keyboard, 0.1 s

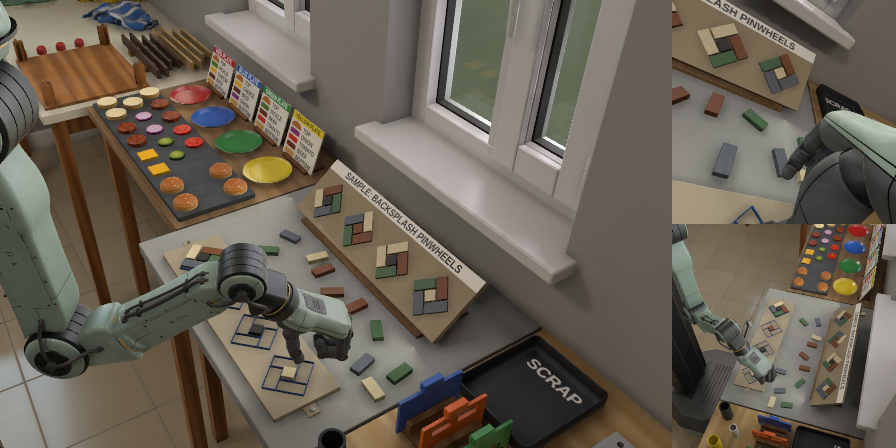R -17 872 799, -2 100 5, 98 1 21, 33, tips 19 20 149, 19 93 150, 8 52 89, -13 48 79. Base. Camera 930, 1 60 80, 100 -1 0

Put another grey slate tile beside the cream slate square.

> d15 f1 w4 q6
